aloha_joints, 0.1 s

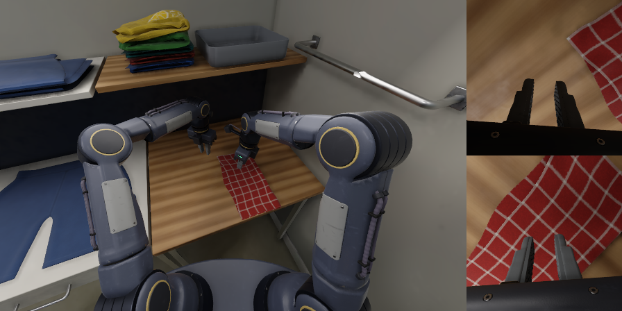R joints -33 38 -15 87 -4 55 -42, 505 -32 846, 7 15 -99, 90 -44 0, 23. L joints 4 51 33 65 -45 80 7, 588 129 836, 0 -1 -100, -41 -91 1, 23. Torso joints 369. Base. Head 0 47. Camera 53 0 1382, 68 0 -73, 0 -100 0
[0.077, 0.892, 0.576, 1.141, -0.777, 1.396, 0.128, 0.21, -0.569, 0.662, -0.260, 1.526, -0.061, 0.967, -0.736, 0.21, 0.369, 0.000, 0.000, 0.000, 0.002, 0.821]

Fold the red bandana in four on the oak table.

[0.082, 0.907, 0.606, 1.142, -0.799, 1.387, 0.034, 0.24, -0.496, 0.706, -0.220, 1.436, -0.060, 1.014, -0.881, 0.24, 0.370, 0.000, 0.000, 0.000, 0.002, 0.821]
